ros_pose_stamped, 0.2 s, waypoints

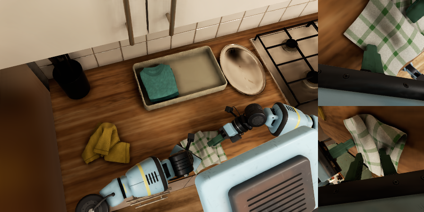R 468 -28 941, -13 75 -65, 10 -64 -76, 35. L 458 79 930, 30 -36 -89, -77 -64 0, 0. Base. Camera 253 279 1944, 40 -13 -91, -29 -96 1
right_pose: {position: {x: 0.4676, y: -0.0280, z: 0.9406}, orientation: {x: -0.904, y: -0.075, z: 0.038, w: 0.419}}
right_gripper: {position: 0.0350}
left_pose: {position: {x: 0.4584, y: 0.0788, z: 0.9299}, orientation: {x: 0.880, y: -0.410, z: 0.216, w: 0.103}}
left_gripper: {position: 0.0000}
base: {forward: 0.0000, left: 0.0000, turn_left: 0.000}

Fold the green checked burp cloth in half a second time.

right_pose: {position: {x: 0.4675, y: -0.0279, z: 0.9387}, orientation: {x: -0.904, y: -0.074, z: 0.039, w: 0.418}}
right_gripper: {position: 0.0354}
left_pose: {position: {x: 0.4583, y: 0.0788, z: 0.9272}, orientation: {x: 0.880, y: -0.410, z: 0.217, w: 0.103}}
base: {forward: -0.0001, left: -0.0001, turn_left: 0.000}
